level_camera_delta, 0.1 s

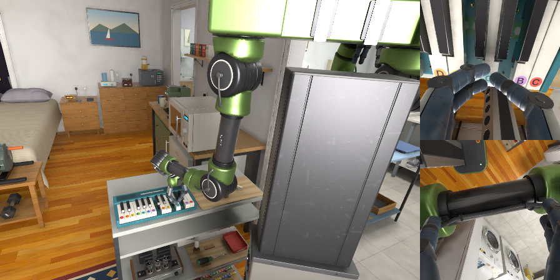R 520 30 825, 0 100 0, 15 0 99, 126, tips 0 -75 146, 12 74 147, -12 74 147. L -115 728 966, 3 100 -7, 91 0 43, 0, tips 0 8 144, 12 -8 146, -12 -10 145. Base. Camera 1641, 2 38 92, 100 -6 0

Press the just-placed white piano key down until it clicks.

R500500500 L500503500499501500503t500502502i500499501m500500501 B500500500
